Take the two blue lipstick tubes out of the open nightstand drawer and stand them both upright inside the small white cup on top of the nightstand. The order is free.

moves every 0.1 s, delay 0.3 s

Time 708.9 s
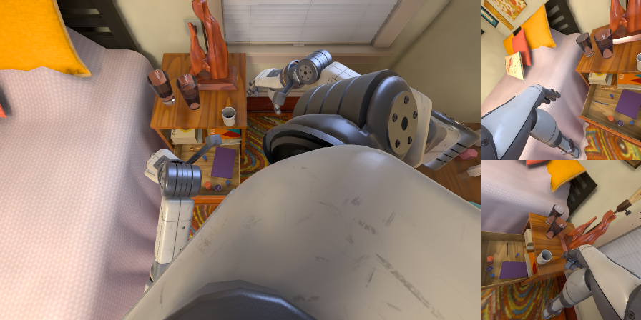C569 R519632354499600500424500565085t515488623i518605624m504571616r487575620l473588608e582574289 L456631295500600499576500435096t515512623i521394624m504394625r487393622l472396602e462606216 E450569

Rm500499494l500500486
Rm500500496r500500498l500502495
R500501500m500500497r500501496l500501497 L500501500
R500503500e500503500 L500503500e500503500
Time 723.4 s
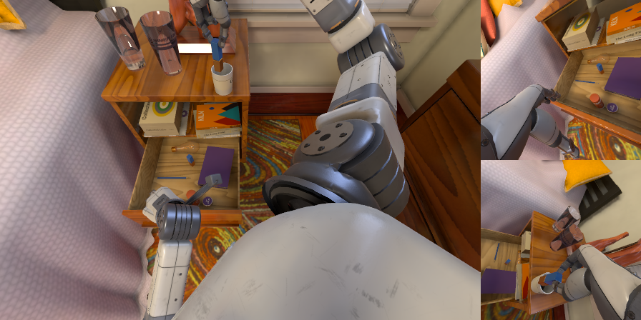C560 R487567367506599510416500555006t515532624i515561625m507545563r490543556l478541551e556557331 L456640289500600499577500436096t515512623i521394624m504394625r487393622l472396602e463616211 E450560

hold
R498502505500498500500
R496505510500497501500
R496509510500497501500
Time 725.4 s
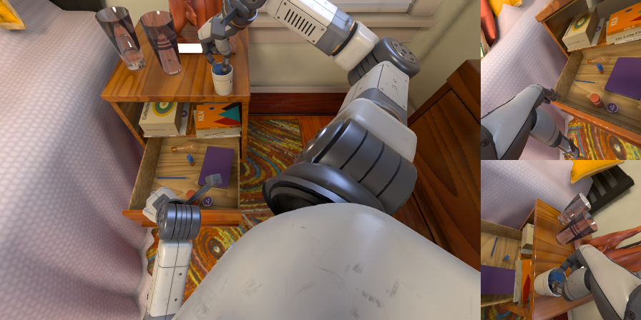C560 R486587371506599511415499552006t515532624i515561625m507545563r490543556l478541551e562561328 L456640289500600499577500436096t515512623i521394624m504394625r487393622l472396602e463616211 E450560

hold
Rt501512496
Rt501506498i501494498
Rt500499500i500501500
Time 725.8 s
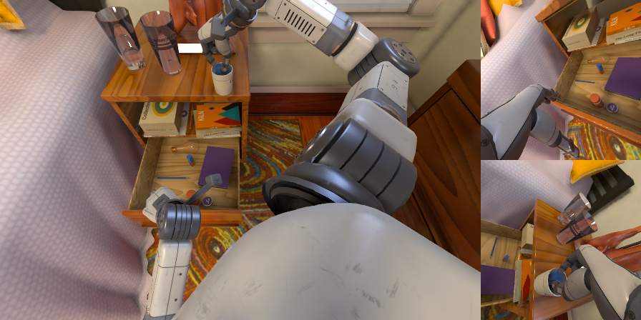C560 R486587371506599511415499552006t515532624i515561625m507545563r490543556l478541551e562561328 L456640290500600499577500436096t515512623i521394624m504394625r487393622l472396602e463616211 E450560

Rt500498500i500502500
Rt500496500i500504500
Rt500495500i500505500m500499503r500498502l500499501
Rm500499504r500499504l500499503
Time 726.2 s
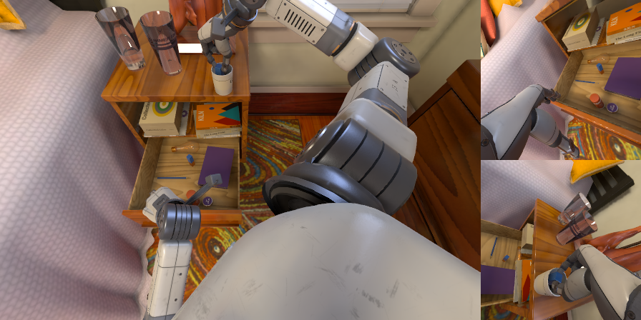C560 R486587371506599511415499552007t515532624i515562625m507545563r490543556l478541551e562561328 L456640290500600499577500436096t515512623i521394624m504394625r487393622l472396602e463616211 E450560

Rm500498507r500498507l500498506
Rm500499507l501499505
Rm500498504r500500504
Rm500500502r500500502l500500502
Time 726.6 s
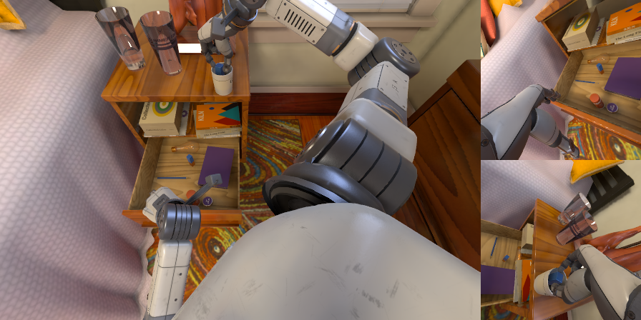C560 R486587371506599511415499552015t515526624i515568626m507544566r490542559l478540553e562561328 L456640290500600499577500436096t515512623i521394624m504394625r487393622l472396602e463616211 E450560

Rm500500502r500500502l500500502
hold
Rr500500502l501500501
Rm500501501r500499501
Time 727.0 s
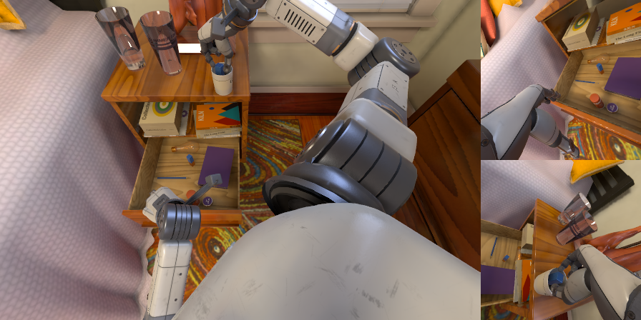C560 R486587371506599511415499552014t515526624i515568626m507542571r490541564l479539557e562561328 L456640290500600499577500436096t515512623i521394624m504394625r487393622l472396602e463616211 E450560

hold
Rm500501501
R500496500
R500489499
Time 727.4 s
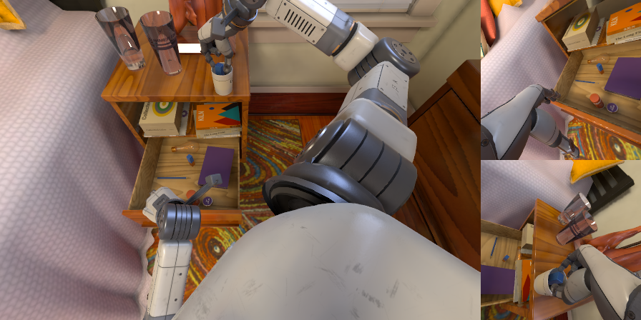C560 R486587371506599511415499552015t515526624i515568626m507543573r490540566l479539559e562561328 L456640290500600499577500436096t515512623i521394624m504394625r487393622l472396602e463616211 E450560

R500480497500499500500t500497500i500502500
R500472492499499500500
R499473481497498500500
R499484464493495500500e503495499
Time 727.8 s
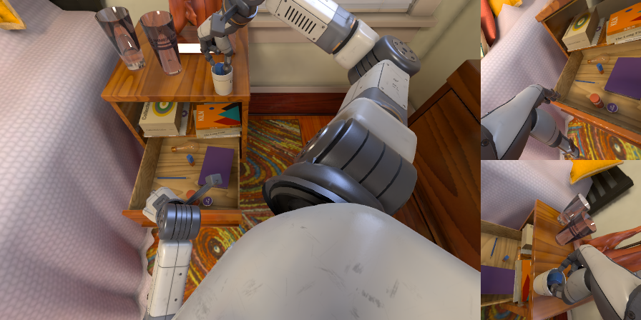C560 R486584371506599511415499552015t515526624i515568626m507544574r490540566l479539559e562559328 L456640289500600499577500436096t515512623i521394624m504394625r487393622l472396602e463616211 E450560

R496501456490493500500e501510498
R490518458488491500500e497519499
R484531466488491501500e494522499
R480539473488491500500e491523500
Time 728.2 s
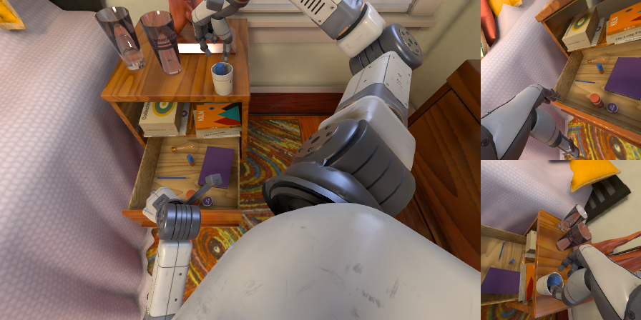C560 R486575362505600506412502548019t515523624i515570626m507544574r490540566l479539559e561556329 L456640289500600499577500436096t515512623i521394624m504394625r487393622l472396602e463616211 E450560

R478543480490492500500e487525500
R477545485493493500500
R477547489497493500500
R476547494502494500500
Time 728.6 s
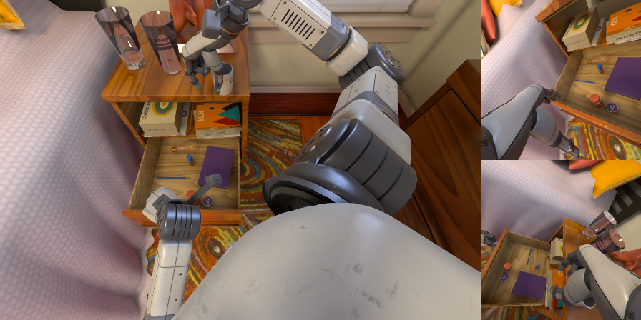C560 R479587346506599490407509535019t515523624i515570626m507544574r490540566l479539559e559565329 L456640290500600499577500436096t515512623i521394624m504394625r487393622l472396602e463616211 E450560

R476547499507496500500
R477546504512497500500
R477547507516497500500
R477546509517497500500
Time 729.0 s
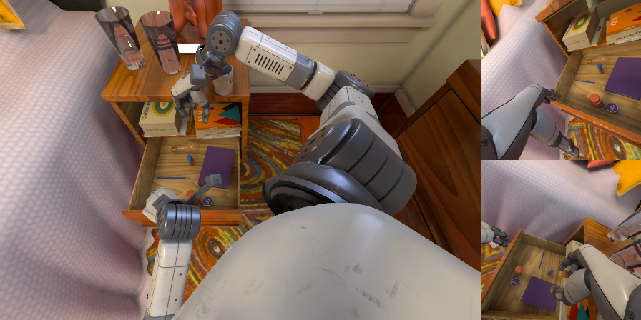C560 R469607341508599485404511525019t515523624i515570626m507544574r490540566l479539559e551577328 L456640290500600499577500436096t515512623i521394624m504394625r487393622l472396602e463616211 E450560

R477547510518497500500
R478547511519498500500
R479547511518498500500
R481548512516498500500
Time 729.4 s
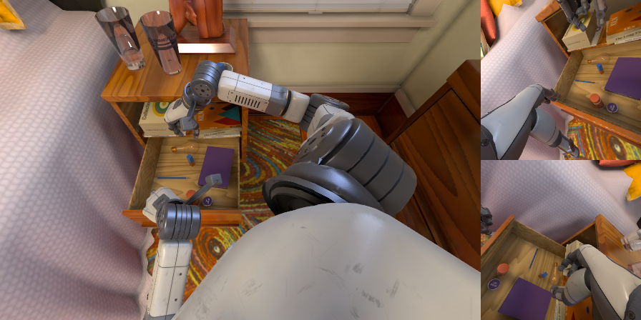C560 R459628344509599506403507522019t515523624i515570626m507544574r490540566l479539559e544587324 L456640290500600499577500436096t515512623i521394624m504394625r487393622l472396602e463616211 E450560

R484549511514498500500
R488546510511498500500
R493544509508499500500
R496542509505500501500
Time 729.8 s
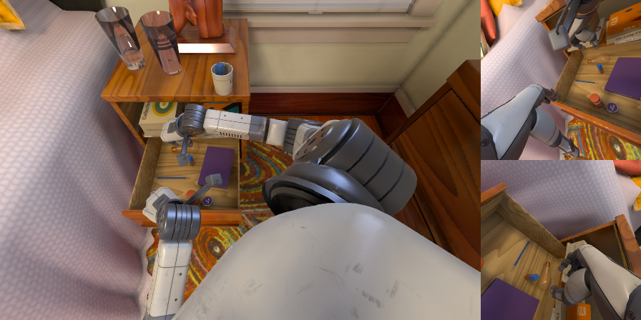C560 R449649350509594532402503519019t515523624i515570626m507544574r490540566l479539559e535598318 L456640290500600499577500436096t515512623i521394624m504394625r487393622l472396602e463616211 E450560

R499538508503500501500
R501528506
R501518504
hold
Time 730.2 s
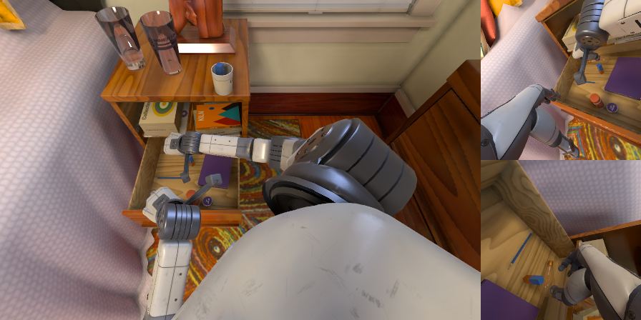C560 R445670355508590544401500517019t515523624i515570626m507544574r490540566l479539559e525605310 L456640290500600499577500436096t515512623i521394624m504394625r487393622l472396602e463616211 E450560

hold
R501500500
hold
hold
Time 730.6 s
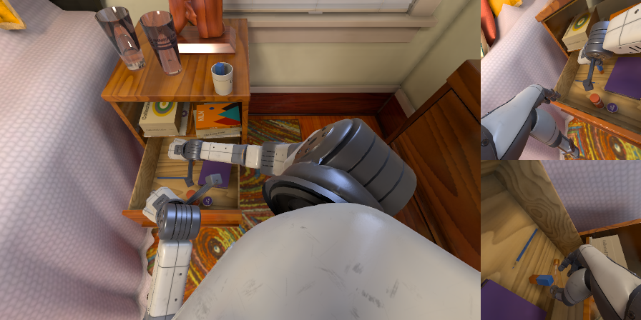C560 R445677356508589544401500517019t515523624i515570626m507544574r490540566l479539559e522605309 L456640290500600499577500436096t515512623i521394624m504394625r487393622l472396602e463616211 E450560

hold
hold
hold
hold
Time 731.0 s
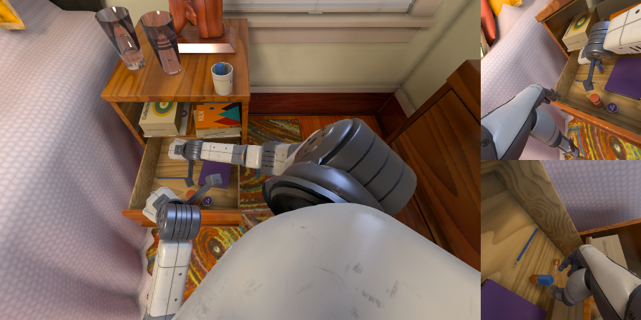C560 R445677356508589544402500517019t515523624i515570626m507544574r490540566l479539559e522605309 L456640290500600499577500436096t515512623i521394624m504394625r487393622l472396602e463616211 E450560

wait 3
R500505504
R500511508500501499500
R500514508
R500513507
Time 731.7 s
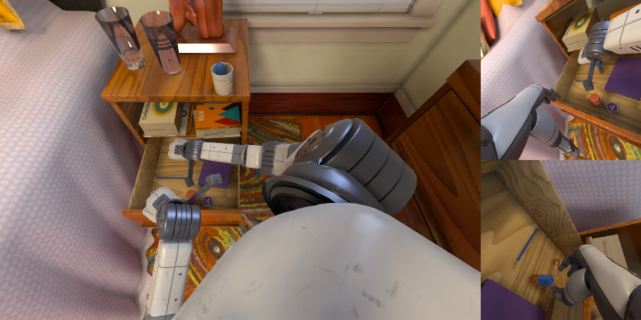C560 R445677356508589544402500517019t515523624i515570626m507544574r490540566l479539559e522605309 L456640290500600499577500436096t515512623i521394624m504394625r487393622l472396602e463616211 E450560

R501513507
R500512506
hold
hold
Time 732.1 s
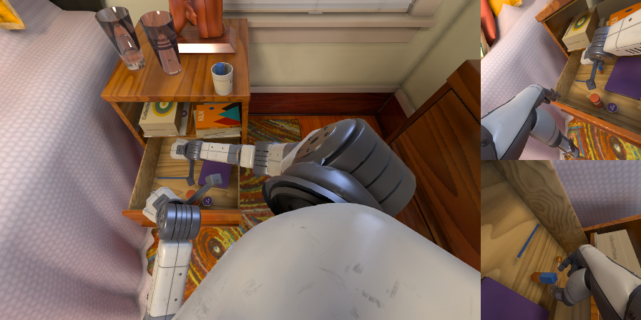C560 R446682360509589544402501518019t515523624i515570626m507544574r490540566l479539559e517605309 L456640290500600499577500436096t515512623i521394624m504394625r487393622l472396602e463616211 E450560

R500500500
Rt500505500i499495500
hold
R500500500i500494500
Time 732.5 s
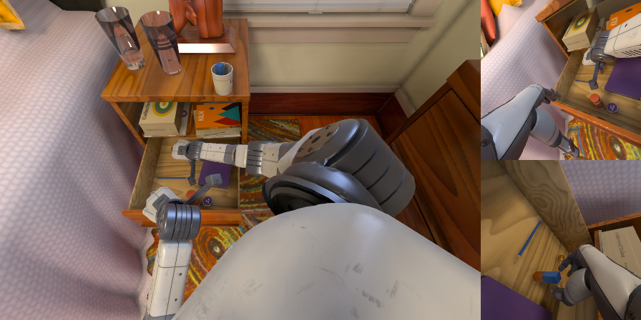C560 R445685361509589544402500518019t515523624i515570626m507544574r490540566l479539559e514604309 L456640290500600499577500436096t515512623i521394624m504394625r487393622l472396602e463616211 E450560

Rt500504500i501494500
Ri501494500
Rt500503500i501494500
Ri500496499
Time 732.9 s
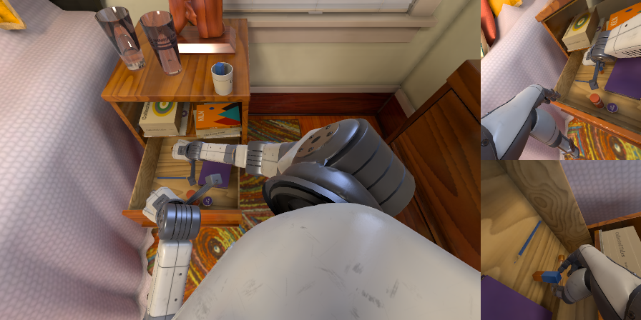C560 R445685361509589544402501518012t515527624i515565626m507544574r490540566l479539559e514604309 L456640290500600499577500436096t515512623i521394624m504394625r487393622l472396602e463616211 E450560

Rt501508498i501492497m500500498r500500498l500500499
Rt502514496i502487495m500500497r500500497l500500497
Rt502515495m500500497r500500497
Rt502515496i502487496m500500497r500500497l501500497
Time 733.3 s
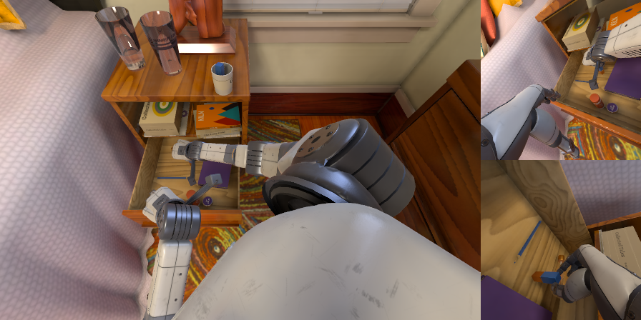C560 R445685361509589544402500518009t515528625i516561626m507544574r490540566l479539559e514604309 L456640290500600499577500436096t515512623i521394624m504394625r487393622l472396602e463616211 E450560

Rm500500497r500500497
Rm500500497r500500497l501501498
Rm500500497r500500497l500500498
hold
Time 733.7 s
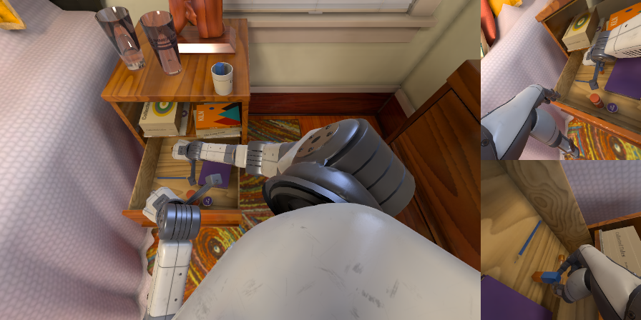C560 R446685361509589544402501518007t515530624i516559625m507544570r490540562l479539556e514604309 L456640290500600499577500436096t515512623i521394624m504394625r487393622l472396602e463616211 E450560

R500499499m500500497r500501498l500501498
R500494496
R501487492m500500497r499501498
R500479489
R501472488m500501498r499501499l500501499
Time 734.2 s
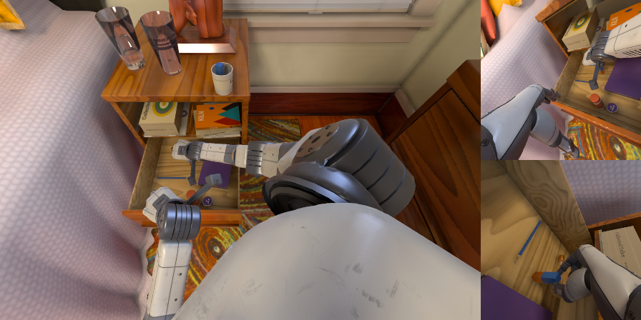C560 R445685361509589544402500518007t515530624i516559625m507544566r491540558l479540553e514604309 L456640290500600499577500436096t515512623i521394624m504394625r487393622l472396602e463616211 E450560

R501464486
R501457485
R504452487500499500500r500502499
R508451491
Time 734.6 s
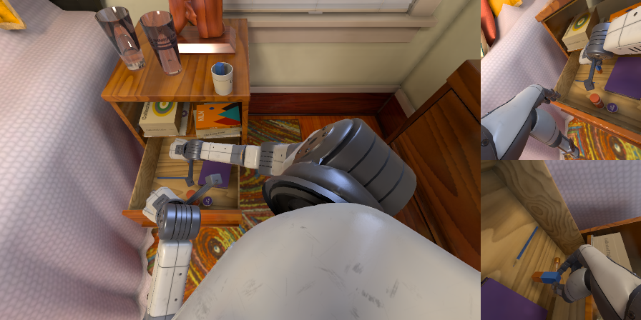C560 R446674356509589544402501518007t515530624i516559625m507545563r490541557l478541551e525605309 L456640290500600499577500436096t515512623i521394624m504394625r487393622l472396602e463616211 E450560

R512449497500498500500
R515448501499497500500
R516448503499496500500
R517448504500496500500
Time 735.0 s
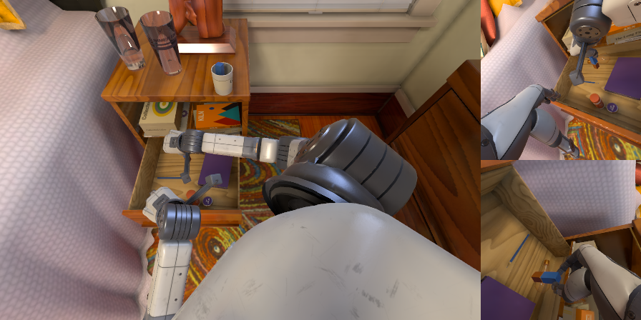C560 R448656351508589545402500517007t515530624i516559625m507545563r490543556l478542551e533603312 L456640290500600499577500436096t515512623i521394624m504394625r487393622l472396602e463616211 E450560

R517448504500497500500
R517448504500497500500
R517447504500497500500
R518447504499497500500
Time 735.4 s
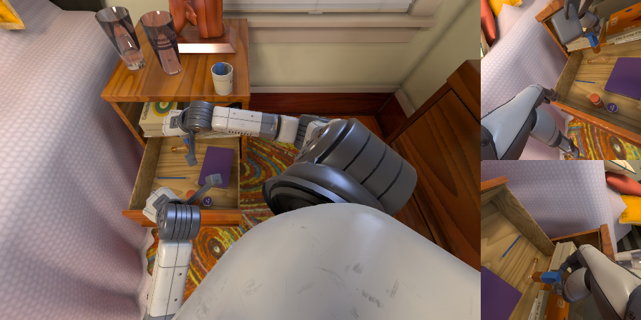C560 R455634352506589545401500512007t515530624i516559625m507545563r490543556l478542551e543593320 L456640290500600499577500436096t515512623i521394624m504394625r487393622l472396602e463616211 E450560

R518448504499497500500
R517448504500496500500
R517448504500496500500
R518449504500497500500
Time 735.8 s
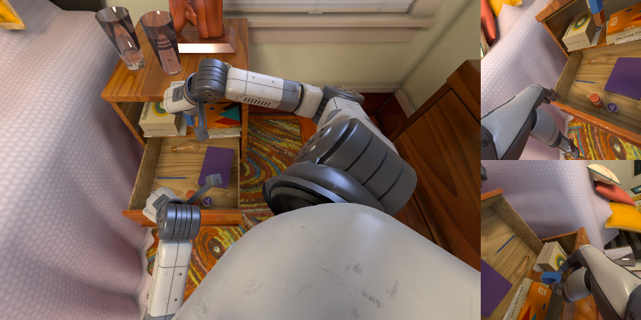C560 R463611353503589545400500508007t515530624i516559625m507545563r490543556l478542551e551580327 L456640289500600499577500436096t515512623i521394624m504394625r487393622l472396602e463616211 E450560

R519449506
R520451509
R524457516499504500500
R527465524499508500500e506488498
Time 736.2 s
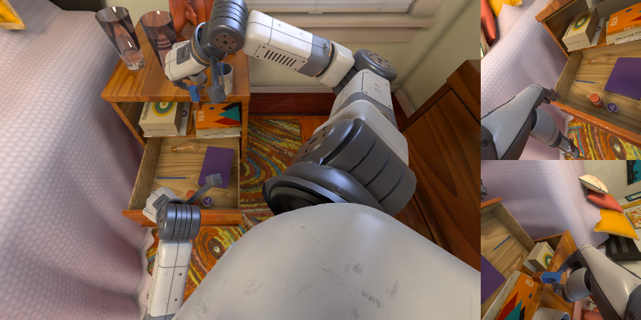C560 R472585355501589546400500502007t515530624i516559625m507545563r490543556l478542551e559561329 L456640289500600499577500436096t515512623i521394624m504394625r487393622l472396602e463616211 E450560

R528478530500512500500e503499498
R525491531500514500500e503502498
R519498526500513499500e501500499
R512501517500509499500t503515496
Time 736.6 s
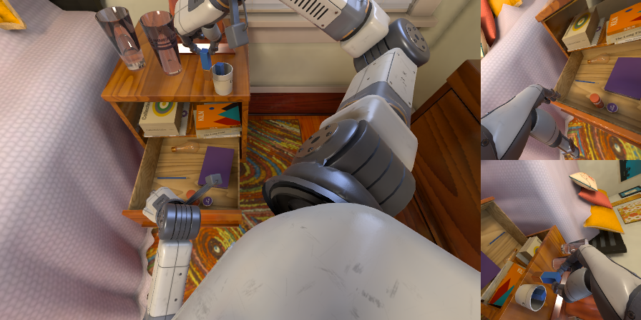C560 R483567363504589545400499510007t515530624i516559625m507545563r490543556l478542551e562555329 L456640290500600499577500436096t515512623i521394624m504394625r487393622l472396602e463616211 E450560

R505501508
hold
R500501500
hold
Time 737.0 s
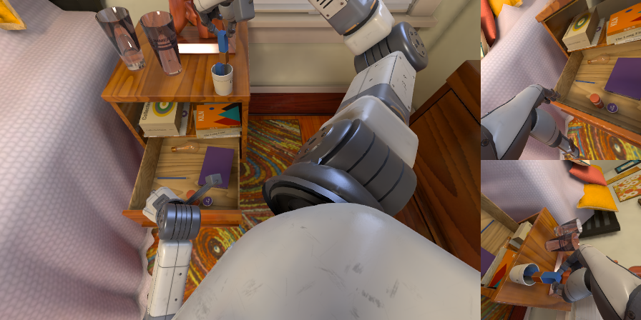C560 R490566373511590543403500526007t515530624i516560626m507545563r490543556l478542551e562556328 L456641290500600499577500436096t515512623i521394624m504394625r487393622l472396602e463616211 E450560

R500500500500501500500
hold
R500500500500500500500
hold
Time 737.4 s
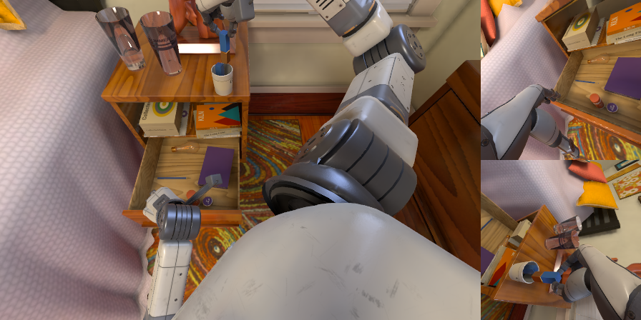C560 R490567373511589543403500526007t515530624i516560626m507545563r490543556l478542551e562556328 L456641290500600499577500436096t515512623i521394624m504394625r487393622l472396602e463616211 E450560

hold
hold
hold
R499500505500498500500e499499501
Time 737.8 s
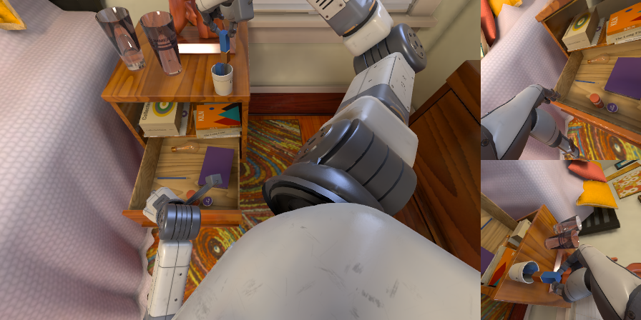C560 R490567373512589543403500526007t515530624i516560626m507545563r490543556l478542551e562556328 L456641289500600499577500436096t515512623i521394624m504394625r487393622l472396602e463616211 E450560

R497501511500496499500e496499503
R497501513501495499500e495503503
R497501512501495500500e494506503
R498504508
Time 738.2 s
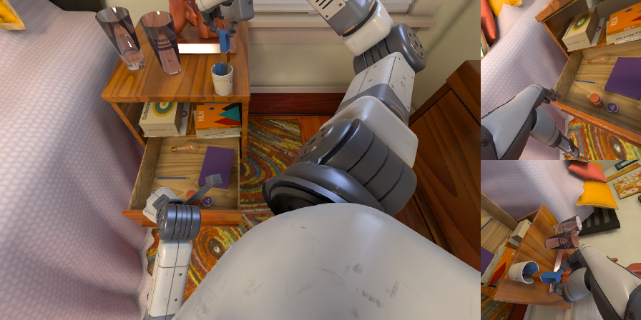C560 R490567374511589543403500525007t515530624i516560626m507545563r490543556l478542551e562556328 L456641289500600499577500436096t515512623i521394624m504394625r487393622l472396602e463616211 E450560

R499506502500499500500
R500508500
R500508499
R499507497
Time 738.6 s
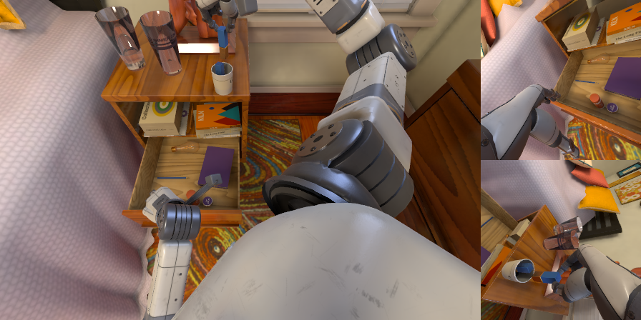C560 R489568379509589544402501519007t515530624i516560626m507545563r490543556l478542551e560557330 L456640289500600499577500436096t515512623i521394624m504394625r487393622l472396602e463616211 E450560

R498505495
R498505496
R499506497
R499511498
